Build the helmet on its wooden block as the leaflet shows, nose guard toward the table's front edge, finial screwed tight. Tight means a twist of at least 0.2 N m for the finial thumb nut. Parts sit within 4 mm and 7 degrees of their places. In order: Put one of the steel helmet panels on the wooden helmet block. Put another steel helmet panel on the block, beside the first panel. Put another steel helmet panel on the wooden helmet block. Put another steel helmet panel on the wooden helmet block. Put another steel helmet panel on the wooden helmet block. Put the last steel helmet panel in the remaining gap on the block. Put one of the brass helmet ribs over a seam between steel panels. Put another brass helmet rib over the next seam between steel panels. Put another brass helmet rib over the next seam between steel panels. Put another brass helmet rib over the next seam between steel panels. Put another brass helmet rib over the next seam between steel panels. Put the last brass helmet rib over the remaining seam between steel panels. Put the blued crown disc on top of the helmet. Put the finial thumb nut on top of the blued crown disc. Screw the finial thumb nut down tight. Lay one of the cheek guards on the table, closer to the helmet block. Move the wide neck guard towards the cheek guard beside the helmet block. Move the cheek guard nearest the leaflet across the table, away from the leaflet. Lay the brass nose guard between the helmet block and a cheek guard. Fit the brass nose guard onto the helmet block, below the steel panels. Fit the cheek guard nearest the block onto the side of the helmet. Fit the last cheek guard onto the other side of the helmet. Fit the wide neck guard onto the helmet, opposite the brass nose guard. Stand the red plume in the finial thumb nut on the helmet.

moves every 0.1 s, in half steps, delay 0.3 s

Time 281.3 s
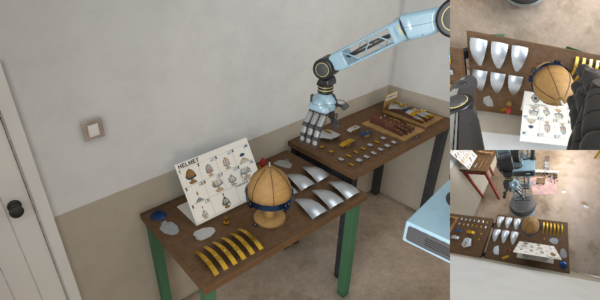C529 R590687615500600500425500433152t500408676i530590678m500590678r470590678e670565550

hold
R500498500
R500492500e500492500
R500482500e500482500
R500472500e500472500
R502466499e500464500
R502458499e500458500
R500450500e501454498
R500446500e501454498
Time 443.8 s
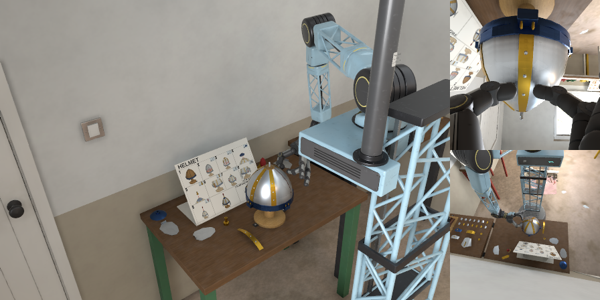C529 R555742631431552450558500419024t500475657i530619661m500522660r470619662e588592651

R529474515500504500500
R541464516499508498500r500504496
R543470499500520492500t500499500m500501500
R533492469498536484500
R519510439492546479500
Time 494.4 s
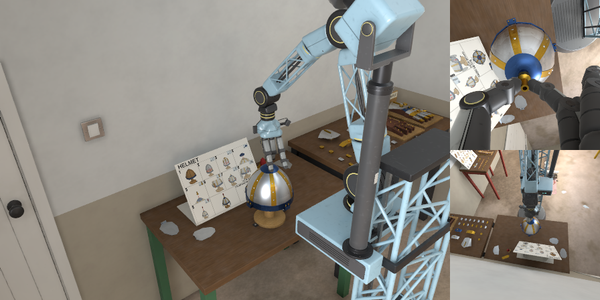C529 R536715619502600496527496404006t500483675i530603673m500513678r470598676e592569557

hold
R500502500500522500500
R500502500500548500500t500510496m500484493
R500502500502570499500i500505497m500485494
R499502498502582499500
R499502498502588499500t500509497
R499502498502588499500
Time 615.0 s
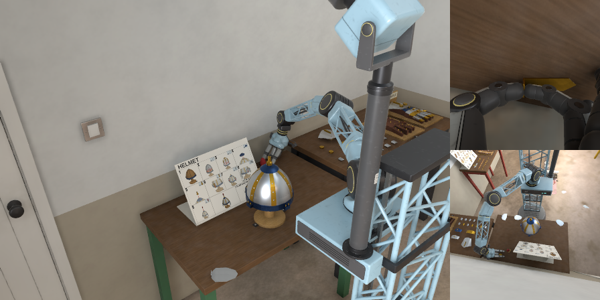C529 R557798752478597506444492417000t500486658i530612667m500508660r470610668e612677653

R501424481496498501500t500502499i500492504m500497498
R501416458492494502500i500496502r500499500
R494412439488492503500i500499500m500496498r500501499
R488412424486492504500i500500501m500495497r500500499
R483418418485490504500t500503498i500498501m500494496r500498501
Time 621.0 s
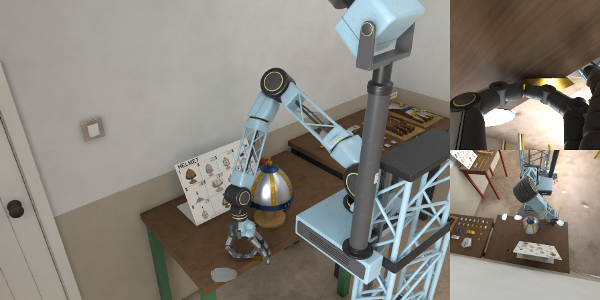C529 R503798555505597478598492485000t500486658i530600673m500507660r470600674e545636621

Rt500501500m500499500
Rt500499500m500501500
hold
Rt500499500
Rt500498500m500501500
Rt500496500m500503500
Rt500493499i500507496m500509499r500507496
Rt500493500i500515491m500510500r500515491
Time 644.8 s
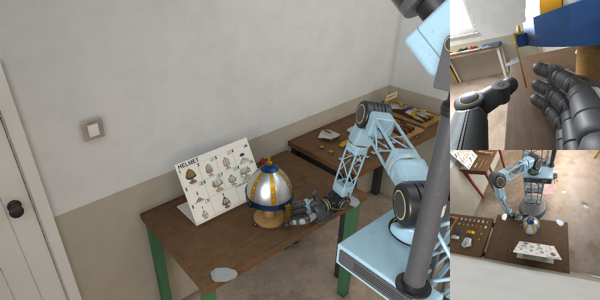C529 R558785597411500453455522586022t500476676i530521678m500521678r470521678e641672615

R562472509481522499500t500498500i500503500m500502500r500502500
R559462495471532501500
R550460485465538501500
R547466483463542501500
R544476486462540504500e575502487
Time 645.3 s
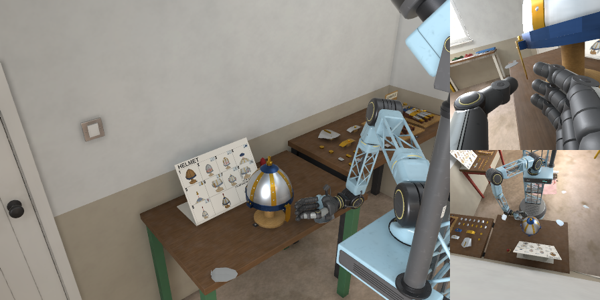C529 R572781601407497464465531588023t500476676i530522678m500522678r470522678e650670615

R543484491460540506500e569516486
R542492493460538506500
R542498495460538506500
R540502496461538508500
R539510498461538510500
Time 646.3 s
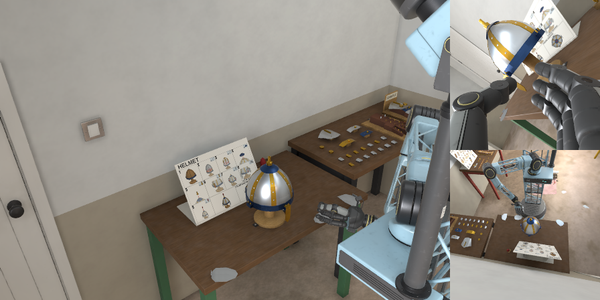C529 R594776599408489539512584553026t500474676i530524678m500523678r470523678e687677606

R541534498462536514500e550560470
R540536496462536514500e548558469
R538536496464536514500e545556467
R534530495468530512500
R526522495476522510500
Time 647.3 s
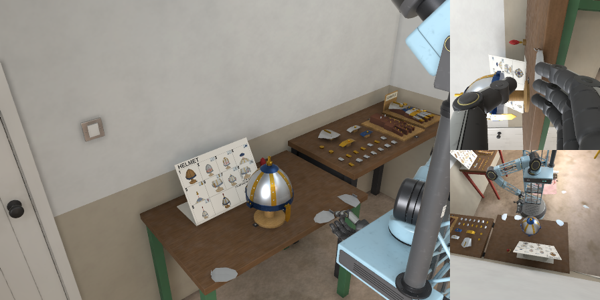C529 R612791598443507582504600495026t500474676i530524678m500523678r470523678e712701592

hold
R492516508499500498500
R483532515
R478540520
R481534522
R481524523498500499500
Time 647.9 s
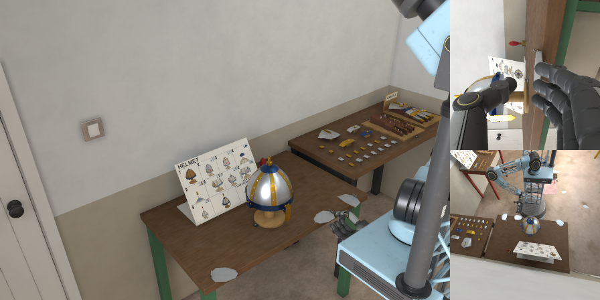C529 R611792598443507582504600494026t500474676i530524678m500523678r470523678e712703592

R481512523
R481504523
R483502523
R489500515
hold
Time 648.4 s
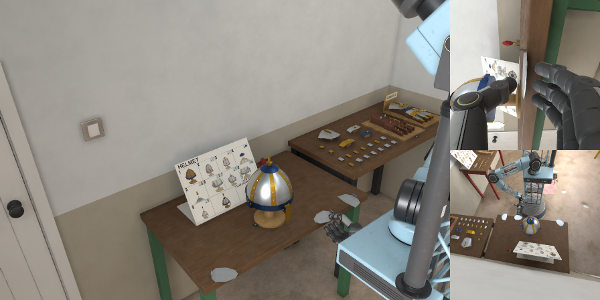C529 R606800604443508582505600494026t500474676i530524678m500523678r470523678e707708594

hold
Rt500502500i500499500m500499500r500499500
Rt500506500i500496500m500495500r500495500
hold
Rt500506500i500496500m500495500r500495500
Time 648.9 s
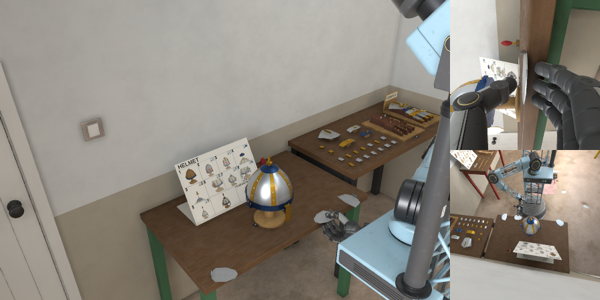C529 R604800607443508582505600494026t500474676i530524678m500523678r470523678e706708596

Rt500506500i500496500m500495500r500495500
Rt500505500i500496500m500495500r500495500
Rt500505500i500496500m500495500r500495500
Rt500506500i500496500m500495500r500495500
Rt500505500i500496500m500495500r500495500
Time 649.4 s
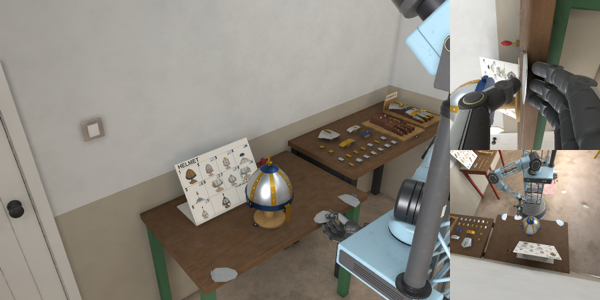C529 R604800607443508582505600494012t500482676i530519678m500517678r470517678e706708596

Rt500505500i500496500m500495500r500495500
Rt500504500i500496500m500495500r500495500
R500492500t500500499i500496500m500499500r500495500
R500480500t500500499i500495500r500500499
R503468495t500502499i500501500m500498499r500498499
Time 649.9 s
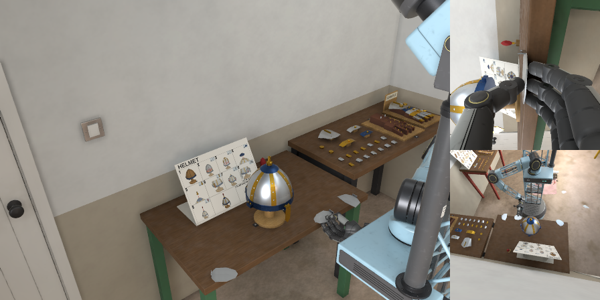C529 R604800607443508582505600493000t500488676i530513678m500511678r470511678e706708596

R506460490t500510496i500498499m500495498r500496498
R508462490t500517493i500495497m500491497r500491497
R506466492t500522490i500490496m500488495r500489496
R503480495t500520490
R501490498t500519491i500489496
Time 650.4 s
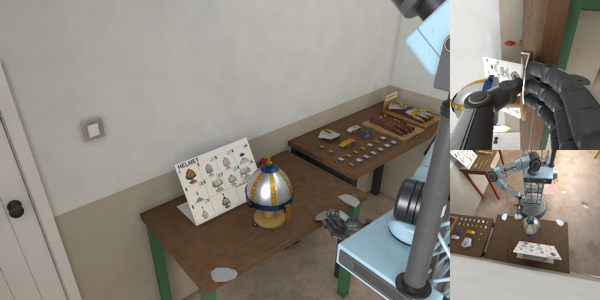C529 R605793606443509582505600493000t500488676i530512678m500510678r470509678e707703595

Rt500518491
Rm500488495
R499500498
hold
hold
hold
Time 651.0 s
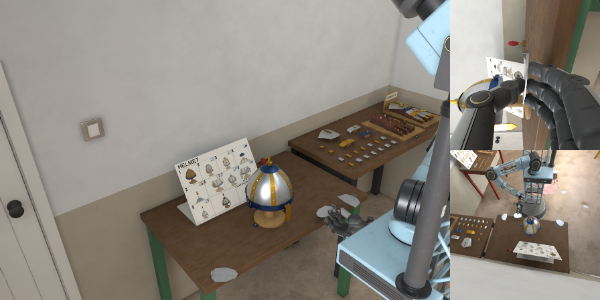C529 R606790605443508582505600493000t500490676i530511678m500510678r470509678e709699595

R494492508508500492500
R487484514513498480500
R477478523521496470500
R474474526527496462500
R469472531532496456500
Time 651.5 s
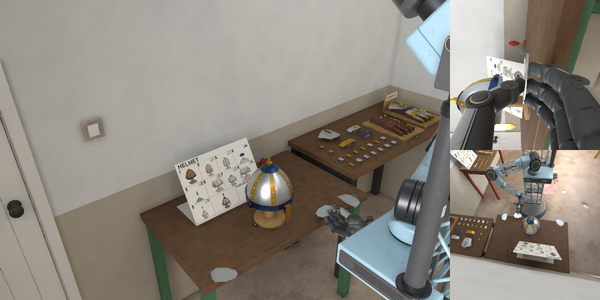C529 R605789606443508582509600497000t500490676i530511678m500510678r470509678e708699595

R467470531532496456500
R467472531532498456500
R467476531534498458500
R465480534534498458500
R464482534534498458500
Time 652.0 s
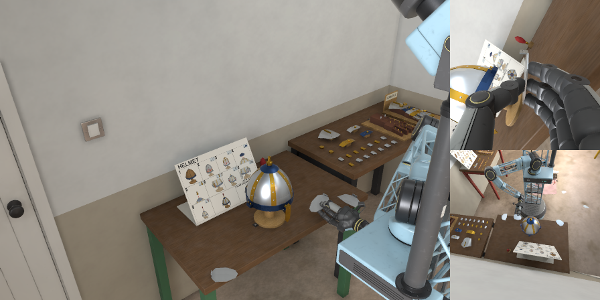C529 R598782613443508581542588522000t500490676i530511678m500510678r470509678e695688603

R462484537534500458500
R462488537534500458500
R461490539534500458500e430476518
R461492539534500458500e457486511
R459494540534502458500e463492510
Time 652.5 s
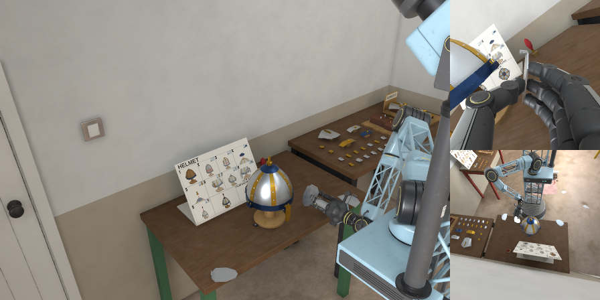C529 R589777622443504582570555545000t500490676i530511678m500510678r470509678e677680610

R461494539533502458500e467496507
R458494530528502464500e472502505
R459494517523500471500e470504506
R463498499514500484500i500489495e473508507
R463498487507500494500e493522504
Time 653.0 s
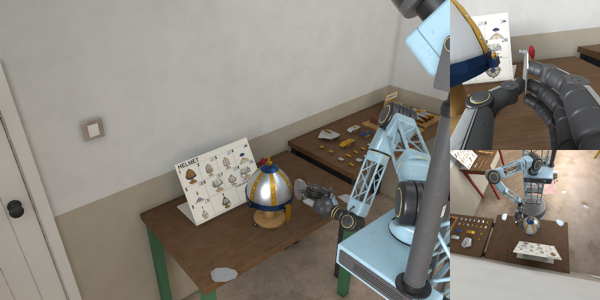C529 R578776633444501583582510556000t500490676i530511678m500510678r470509678e664676613

R476500486e516530500
R492498492500500500500e528520497
R498498499e518508497
hold
hold
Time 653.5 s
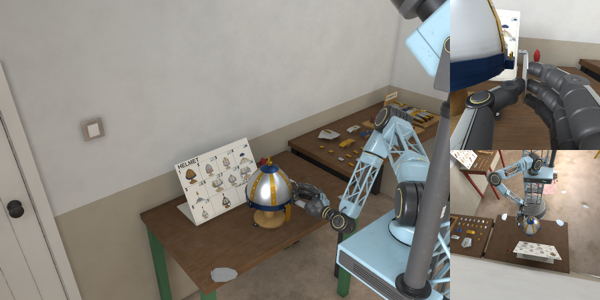C529 R570775632444499583583497556000t500490676i530510678m500510678r470509678e661680614

hold
R494498493500506500500e504516501
R489498488498510501500e512534499
R486498487498510501500e516540498
R489496490e516534498
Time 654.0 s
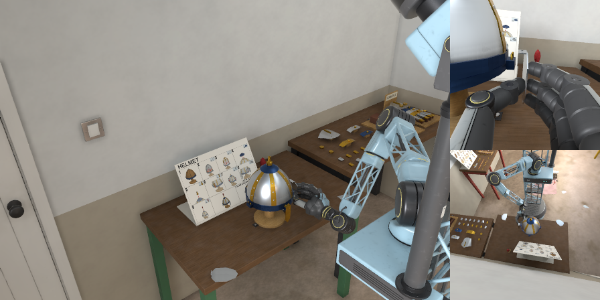C529 R570775632444499583583497556000t500490676i530510678m500510678r470509678e663681614

R492498492e510520497
R492500494t500517492i500489495
R493500496
R495500497
hold
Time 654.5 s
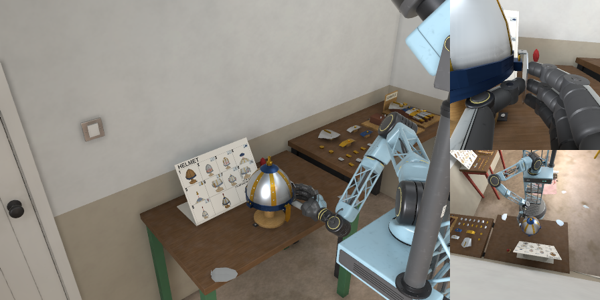C529 R567774629449500586586497551000t500490676i530510678m500510678r470509678e666689614

hold
hold
R500504500500502500500
R500510500
R500514500
R500514500
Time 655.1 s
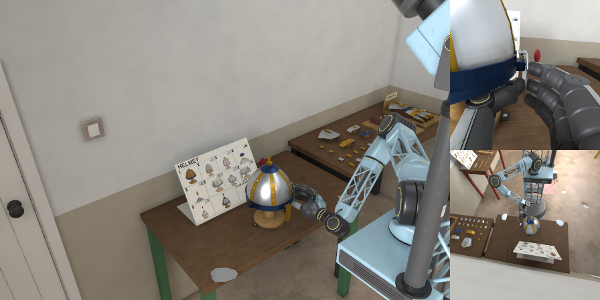C529 R566775629449500586586497551000t500490676i530510678m500510678r470509678e666689614

R500510500
hold
hold
hold
Rt500509497i500494498m500494498r500495498
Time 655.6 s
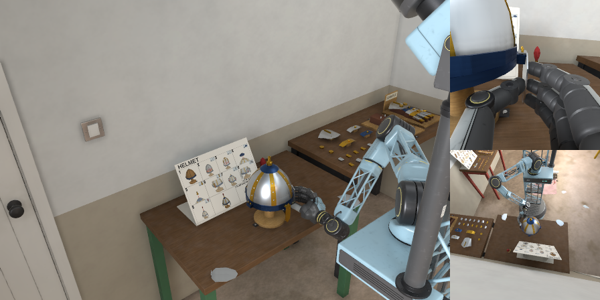C529 R566778629450500586586497550000t500490676i530510678m500510678r470509678e665692614

Rt500499500i500499500m500499500r500499500
Ri500501500m500501500r500501500
hold
R500500500t500500499i500501499m500501499r500501499
Rt500499500i500501500m500501500r500501500
Rt500495500i500505500m500505500r500506500
Rt500490500i500508500m500508500r500509500
Rt500488500i500510500m500509500r500510500
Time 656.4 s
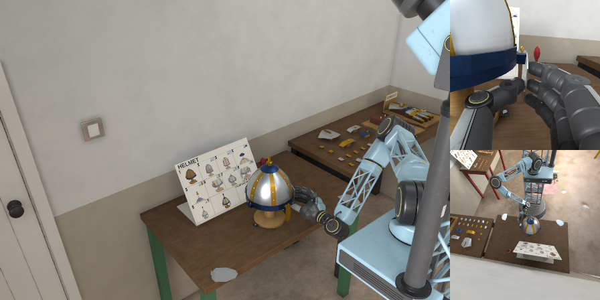C529 R566778629450500586586497550000t500488676i530512678m500511679r470511678e665692614

Rt500492500i500507500
Ri500503500
hold
R506500492i500499500m500501499
R515500478e524512496
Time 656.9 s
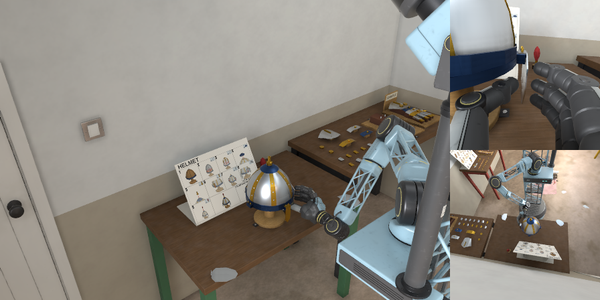C529 R566778629450500586586497550020t500477676i530522678m500521679r470521678e665692614

R526500464e550532487
R533498458e556536483
R534498462495494495500t500498499i500502500m500502500r500502499e544496486
R528498472487484489500
R519496485479476483500t500498500r500502500e536394488
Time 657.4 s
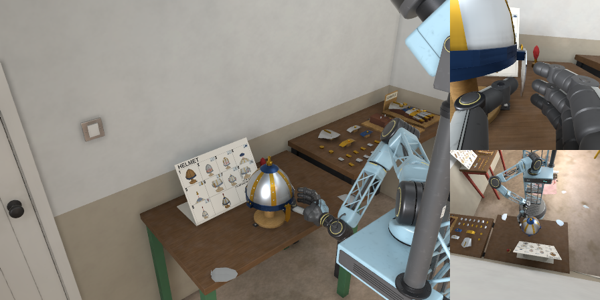C529 R570778624450500586586497550022t500476676i530521678m500522678r470522678e670695613

R506500492472472480500e531376484
R498502492467472478500e516360481
R494506485464472474500e492352479
R496510476462472473500
R497512466457474472500
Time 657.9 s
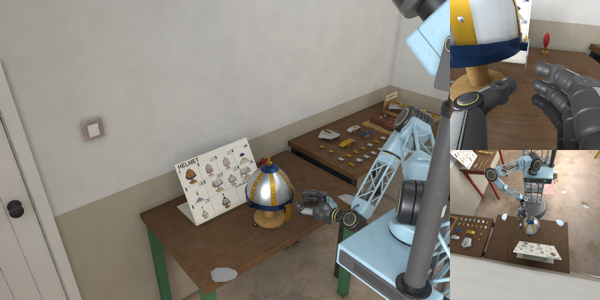C529 R574778618438520576577497564026t500474676i530523678m500523678r470524678e680681609

R497512455453478469500e450356466
R492510444450480468500e435364463
R487510435452482465500e422374463
R485506436456484468500e410392466
R484504440463488470500e406410467
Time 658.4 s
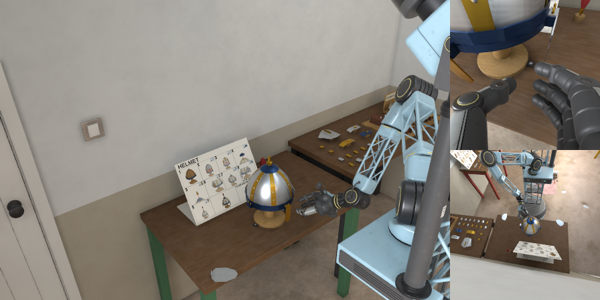C529 R573782609433557548562507578026t500474676i530523678m500524678r470524678e674646604

R484502446468490471500e392418466
R481502449472492472500e374426463
R480498454479494475500e370432460
R480500456481494476500e375444458
R480500456481494476500e387454457
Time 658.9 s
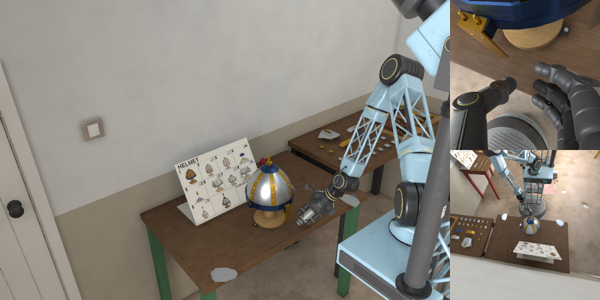C529 R570784593447583518557519580026t500474676i530523678m500524678r470524678e653622596

R479500460485494475500e391462456
R478500462490494476500e390466452
R476500465490494476500e392472452
R476500465492496477500
R477500467492496477500
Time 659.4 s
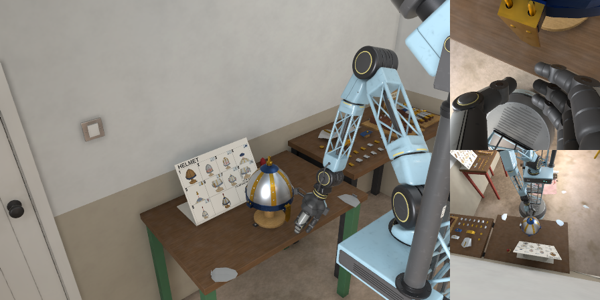C529 R566785582465594502557519580026t500474676i530523678m500524678r470524678e625609586

R474500465494494477500
R473502470496494478500
R470502473501496479500
R472502472501496479500
R472500472501496479500
